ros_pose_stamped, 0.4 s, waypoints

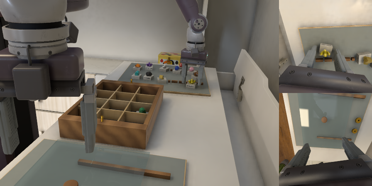R 342 -480 172, 0 0 -100, 96 27 0, 94. L 520 245 36, 0 0 -100, -98 17 0, 52. Base. Camera 519 -747 361, -19 91 -37, 98 22 2
right_pose: {position: {x: 0.3417, y: -0.4799, z: 0.1716}, orientation: {x: 0.604, y: 0.797, z: 0.001, w: 0.001}}
right_gripper: {position: 0.0940}
left_pose: {position: {x: 0.5202, y: 0.2454, z: 0.0360}, orientation: {x: 0.643, y: -0.766, z: 0.001, w: 0.001}}
left_gripper: {position: 0.0517}
base: {forward: 0.0000, left: 0.0000, turn_left: 0.000}

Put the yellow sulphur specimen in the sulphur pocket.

right_pose: {position: {x: 0.3414, y: -0.4802, z: 0.1715}, orientation: {x: 0.604, y: 0.797, z: 0.001, w: 0.002}}
left_pose: {position: {x: 0.5202, y: 0.2450, z: 0.0317}, orientation: {x: 0.643, y: -0.766, z: 0.001, w: -0.003}}
left_gripper: {position: 0.0001}
base: {forward: 0.0001, left: 0.0000, turn_left: 0.000}
